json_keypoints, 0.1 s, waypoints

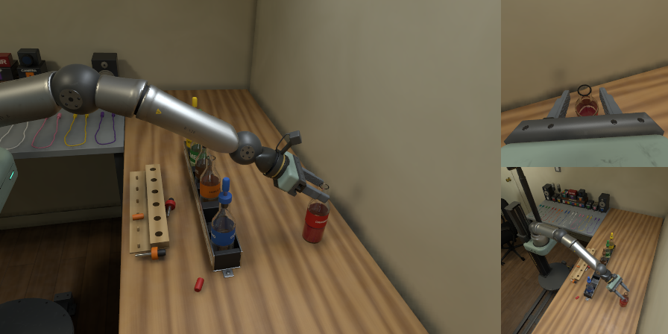R 916 -217 160, 86 -21 -47, -23 -97 0, 56. Base. Camera 516 -839 655, 27 80 -53, 96 -27 9
{"arm": {"points": [813.2, -192.3, 216.3, 924.9, -180.0, 159.6, 907.1, -254.0, 159.5]}, "base": [0.0, 0.0, 0.000]}

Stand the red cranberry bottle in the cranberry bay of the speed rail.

{"arm": {"points": [815.9, -191.7, 213.8, 928.1, -181.2, 157.5, 909.1, -254.9, 157.5]}, "base": [0.0, 0.1, 0.000]}
